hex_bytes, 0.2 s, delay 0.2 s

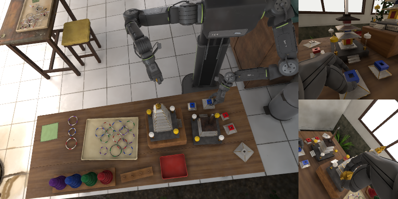R -76 899 526, 0 100 0, 42 0 -91, 18, tips 12 24 104, 20 54 105, 6 55 105, -9 36 47, -18 35 43. L 232 1234 523, -64 77 -2, -3 0 100, 15, tips 13 -20 104, 12 -58 105, 5 -38 52, -8 -35 47, -18 -35 42. Base. Camera 2073, -12 90 41, 99 14 0

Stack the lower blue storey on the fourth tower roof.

800800800800800800F6F8008008008008008008008008008008008008008008007FB7FA806800800800C3E7FC81D8007FC7E9800800800800800800800800800800800800800
